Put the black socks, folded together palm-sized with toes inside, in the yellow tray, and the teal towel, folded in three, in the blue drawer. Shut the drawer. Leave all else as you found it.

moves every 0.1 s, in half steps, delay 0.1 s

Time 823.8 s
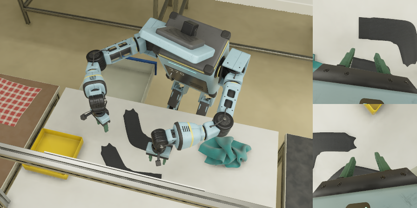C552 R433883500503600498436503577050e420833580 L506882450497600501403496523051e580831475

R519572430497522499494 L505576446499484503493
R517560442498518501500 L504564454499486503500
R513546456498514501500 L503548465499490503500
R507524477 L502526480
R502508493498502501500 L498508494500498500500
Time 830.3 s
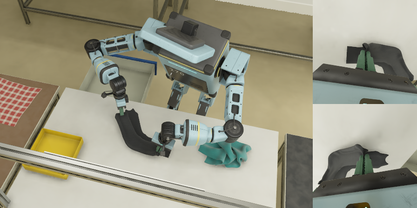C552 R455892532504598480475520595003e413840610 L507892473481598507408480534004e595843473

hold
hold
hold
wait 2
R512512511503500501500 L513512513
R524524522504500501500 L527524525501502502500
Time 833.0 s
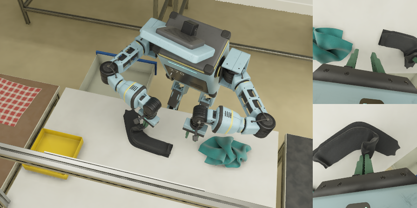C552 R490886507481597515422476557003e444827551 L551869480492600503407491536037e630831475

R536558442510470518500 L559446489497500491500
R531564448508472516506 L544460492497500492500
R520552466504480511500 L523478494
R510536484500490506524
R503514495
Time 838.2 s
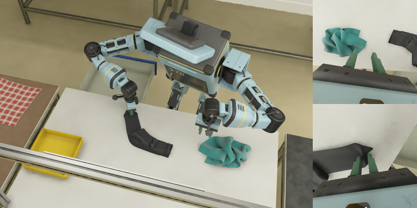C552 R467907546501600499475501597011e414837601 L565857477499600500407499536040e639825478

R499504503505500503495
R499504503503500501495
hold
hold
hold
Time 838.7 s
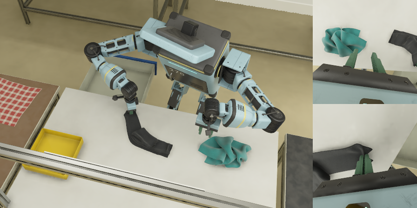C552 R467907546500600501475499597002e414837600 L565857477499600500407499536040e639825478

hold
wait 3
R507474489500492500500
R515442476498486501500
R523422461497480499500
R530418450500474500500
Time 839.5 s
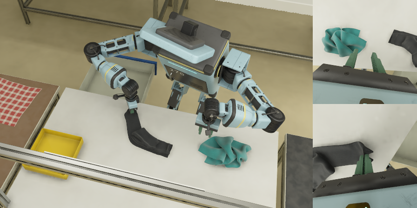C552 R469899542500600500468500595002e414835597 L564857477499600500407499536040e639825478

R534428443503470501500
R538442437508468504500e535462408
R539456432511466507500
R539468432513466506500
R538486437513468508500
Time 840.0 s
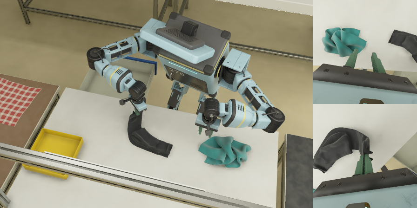C552 R479882526496600505442493581002e422826576 L565857477499600500407499536040e639825478

R537502439512468511500
R535518440513470513500
R535530440513470515500
R535536440511470515500
R536540442509470516500
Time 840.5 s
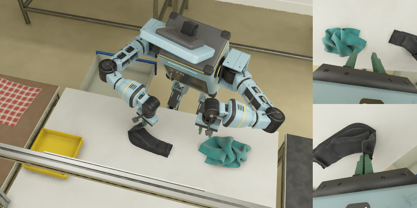C552 R489886509482597515423476559002e439825554 L565857477499600500407499536040e639825478

R534544443509470516500
R532546443508470516500
R526548451505474515500
R522546463504480513516
R510530480
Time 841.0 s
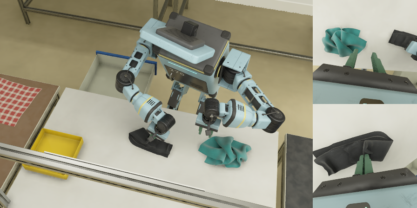C552 R498898495464592516415460535002e462830540 L565857477499600500407499536040e639825478

R502510493499496503531
R497488499
R500470500499500498508
R502452499
R500448500e496456501
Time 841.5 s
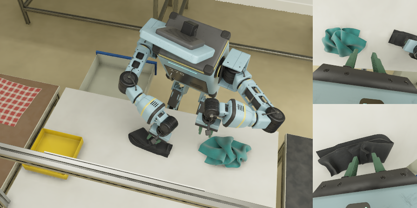C552 R499896493462591515415459532040e466830538 L564857477499600500407499536040e639825478

R500466500
R500488500
hold
hold
R493500504499526498500
R486500509497552497503e492488503
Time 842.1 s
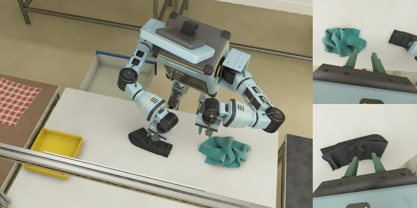C552 R499890493463591516415459534040e465825538 L565857477499600500407499536040e639825478

R479500513497570497500e484484508
R475498514494582496503e468500513
R473500515494588496500
R476500516494588496500
R476500516493588498500
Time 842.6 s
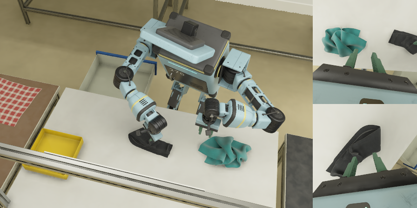C552 R493890496482593531453464580046e459824541 L565857477499600500407499536040e639825478

R475500514493588498504
R475500514492586501500
R476498516492588501500
R475498514494588502500e442490549
R473500515494588502504
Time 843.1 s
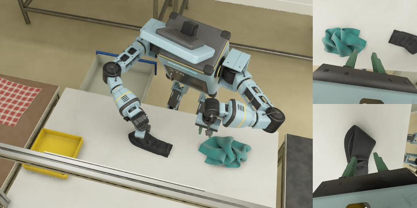C552 R486890500509596528529471591050e443825551 L565857477499600500407499536040e639825478

R475500514495588504500
R476500516496588506500
R475498514496588506500
R473498515497588505504
R475502514497588505500
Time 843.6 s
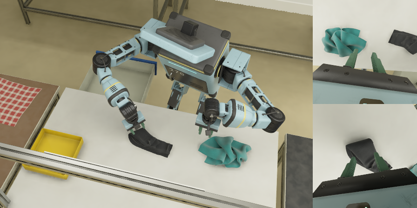C552 R479889504521597509588477540054e429823565 L565857477499600500407499536040e639825478

R475504514500588506500e475480540
R475508514502586506500e483478531
R477516514502580506500
R486536509501552504500
R493552504501520502503
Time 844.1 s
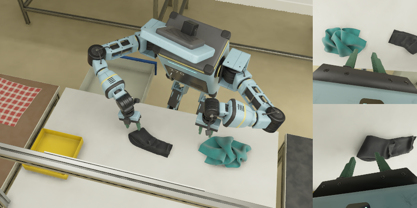C552 R473891508516598493591482463058e423819575 L565857477499600500407499536040e639825478

R498538501500504500500
hold
hold
hold
hold
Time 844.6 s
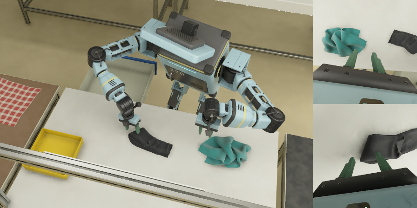C552 R472899509515599492588483455061e423822575 L565857477499600500407499536040e639825478

hold
R502502499
R504506499
R504510499
R503512497
R503512497
R503510497
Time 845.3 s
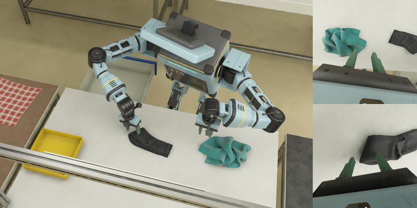C552 R473901508515599492588483455061e423823574 L565857477499600500407499536040e639825478

R502510499
R500512500
R500512500
R500510500
R500510500
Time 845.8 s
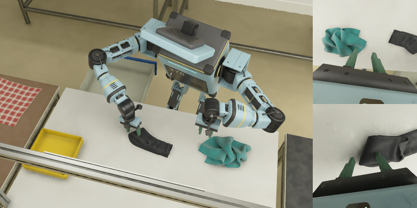C552 R473904508515599492588483455061e423825573 L565857477499600500407499536040e639825478

R500512500
R500512500
R500512500
R500512500
R500500500
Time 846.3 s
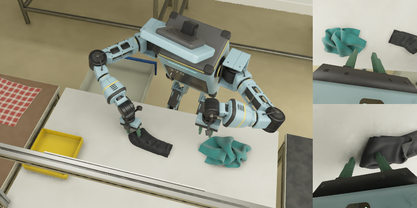C552 R473906508515599492588483455061e424826573 L565857477499600500407499536040e639825478

hold
hold
hold
hold
hold
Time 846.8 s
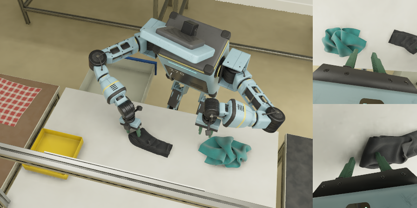C552 R473906508515599492588483455061e424826573 L565857477499600500407499536040e639825478

R504502499499500498487
R505502496499500496475
R507504496
R505502496499500498482
R506502498499500496500
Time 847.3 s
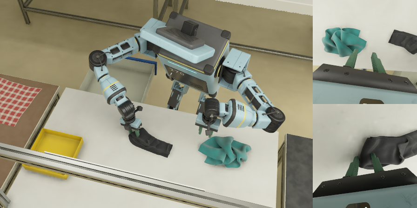C552 R474906508517598491587481455029e424827573 L565857477499600500407499536040e639825478

R506502498497500497490
R506504498497500497490
R506506498499500496492
R508506497499500496492
R506508498
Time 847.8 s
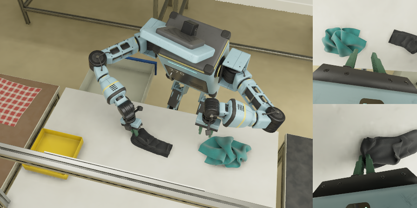C552 R476906507520597489587477456007e423828574 L565857477499600500407499536040e639825478

R504506499499500498500
R503506501499500496500
R503506501
hold
hold
hold
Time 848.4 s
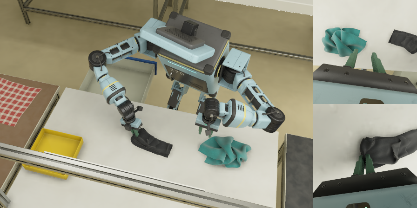C552 R476906506522597488586475456007e423829574 L565857477499600500407499536040e639825478

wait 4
R506476500
R508442497
R508422493
R510416491503500501500
R516412484504498505500e513448483
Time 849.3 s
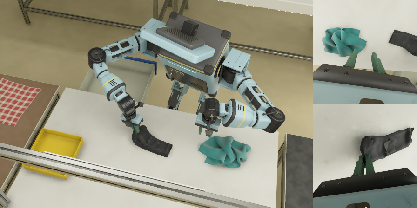C552 R478893505522597488586475456007e423824574 L565857477499600500407499536040e639825478

R520412477504500507500e524442471
R526412470506500511500
R527410466506500513500
R527410461508500512500
R524410463509500514500
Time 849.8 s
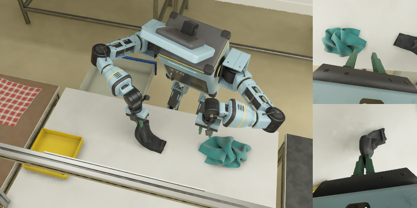C552 R484869498513599493588485455007e430809566 L565857477499600500407499536040e639825478

R499412479508494518500
R466416501509488520500
R434434522508484516500
R414454539507480515500
R406470548506480513500e464482552
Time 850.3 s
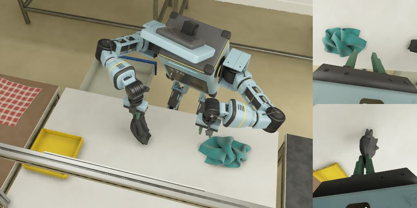C552 R476848497498600501593502463007e438797562 L565857477499600500407499536040e639825478

R407476550504480513500e463484559
R407480550504480511500e461492561
R406486552504482511500
R406490552504482511500
R406490552503482509500
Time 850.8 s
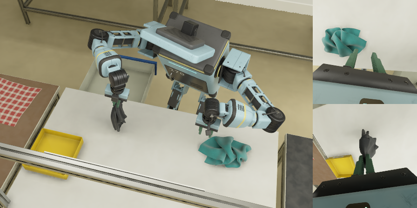C552 R447842512485599503597515483007e426795582 L565857477499600500407499536040e639825478

R406490554501482510500
R408492554501482510500
R408492554501482510500e475510571
R408494554501482510500e479512570
R408492554501482508500e483514569
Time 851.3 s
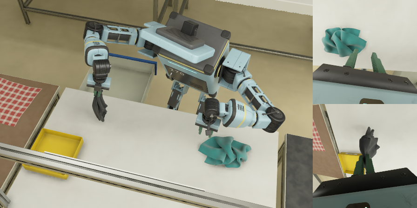C552 R424840525477597500597523499007e419798597 L565857477499600500407499536040e639825478

R408492554501482508500e485520568
R406492552499482511500e488520565
R406494552499482511500e492520564
R408492554499480509500
R410492553499482509500
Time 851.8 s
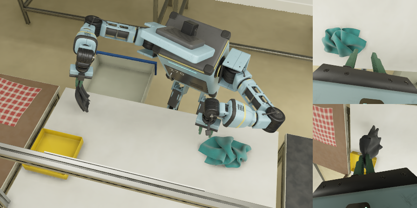C552 R398838540470595495594531515007e415803616 L565857477499600500407499536040e639825478

R408492554499482511500
R408492552499482511500
R409492551499482509500
R413494550499482509500
R426496543498484507500e504510532
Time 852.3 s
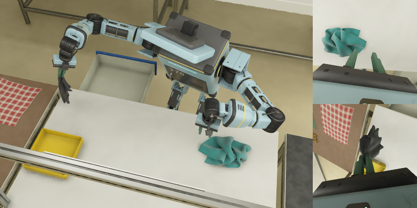C552 R373836554464592488587538531007e414809629 L565857477499600500407499536040e639825478

R442496534498488507500
R468496519
hold
hold
hold
